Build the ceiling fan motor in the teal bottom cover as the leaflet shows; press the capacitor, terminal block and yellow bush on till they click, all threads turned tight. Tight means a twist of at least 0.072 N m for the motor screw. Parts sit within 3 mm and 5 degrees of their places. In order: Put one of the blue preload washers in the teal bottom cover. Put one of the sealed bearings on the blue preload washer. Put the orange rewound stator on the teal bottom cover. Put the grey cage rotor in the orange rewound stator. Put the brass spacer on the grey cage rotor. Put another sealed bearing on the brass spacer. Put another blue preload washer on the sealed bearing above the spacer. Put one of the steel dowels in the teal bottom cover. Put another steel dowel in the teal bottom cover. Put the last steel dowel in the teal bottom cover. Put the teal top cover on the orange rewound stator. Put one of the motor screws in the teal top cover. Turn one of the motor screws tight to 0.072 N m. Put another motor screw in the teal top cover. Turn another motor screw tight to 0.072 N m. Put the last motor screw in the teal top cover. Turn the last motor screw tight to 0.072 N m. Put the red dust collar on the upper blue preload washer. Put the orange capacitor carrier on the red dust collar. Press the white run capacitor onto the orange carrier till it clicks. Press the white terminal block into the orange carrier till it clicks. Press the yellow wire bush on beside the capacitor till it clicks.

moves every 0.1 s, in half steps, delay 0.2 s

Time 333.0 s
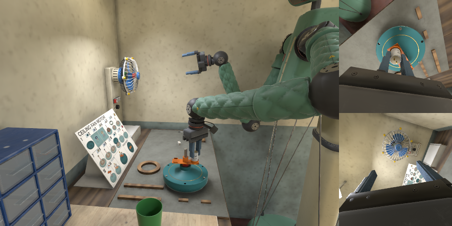C516 R523517575403517519523590537110e640615582 L528610457499600500422499437027e591519354

hold
hold
L503498500
L503500500
L503502500
L504502501
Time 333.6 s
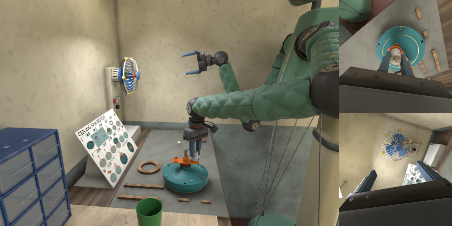C516 R523517575403517519523590537110e640614582 L528611457499600500422499437027e591519354

hold
hold
L503498500
hold
L503498500500500500510
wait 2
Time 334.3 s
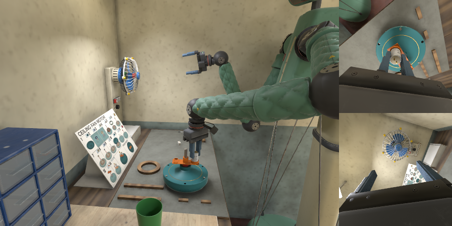C516 R523517575403517519523590537110e640615582 L528611457499600500422499437027e591519354

hold
L503496503
hold
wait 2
L501488501500500500512
L501480501
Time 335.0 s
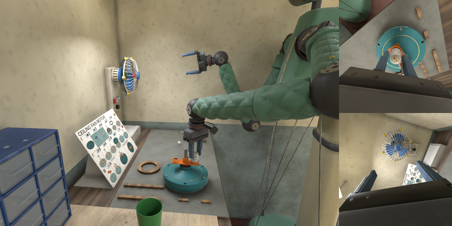C516 R523517575403517519523590537110e640615582 L528611457499600500422499437037e591519354

L501470501
L504462504500498500500
L503456514500496500500
L500460528500492500500
L497472548500488500500
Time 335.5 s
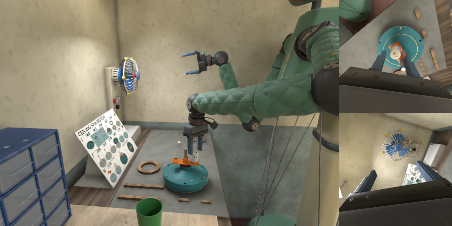C516 R523517575403516519523590537110e640615582 L528604458499600500423499436049e591517354

L494486565500482500500e456538538
L492504583500478500500
L490516596500474500500
L490528607500470500500
L490534607500470500500
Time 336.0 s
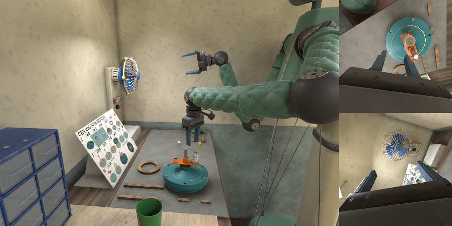C516 R523517575403517519523590537110e641614582 L526603476499600500435500424049e580528364

L490538610500470500500
L492536609500470500500
L490536610501468501500e451572596
L492536609501468501500e455566597
L490536610500470500500
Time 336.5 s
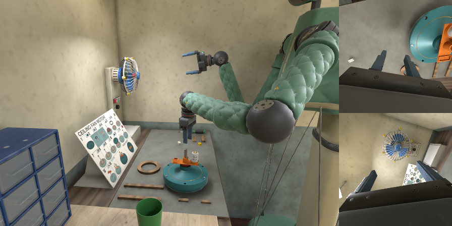C516 R523517575403517519523590537110e641614581 L523613503500600500458500409049e567548386

L490536607500470500500
L489536609501470501500
L489536609500470503500
L489536609499470501500
L492536606500470500500e480546606
